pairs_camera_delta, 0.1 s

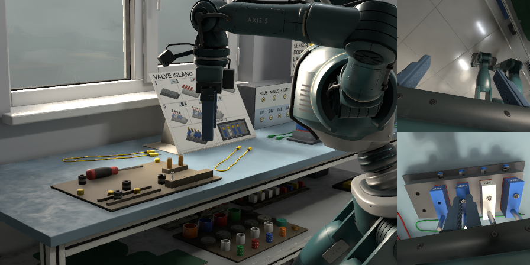R 473 -57 2206, -1 98 21, -61 16 -78, 9. L 20 -9 1094, -1 98 21, 8 -20 98, 110. Base. Camera 475, 1 -98 -21

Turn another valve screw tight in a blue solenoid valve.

R: position x=-1 y=-1 z=+0 rotation rx=+0.3 ry=-17.6 rz=-3.7 grip=+14 | L: position x=+0 y=+0 z=+0 | base forward=+0 left=+0 turn_left=+0.0
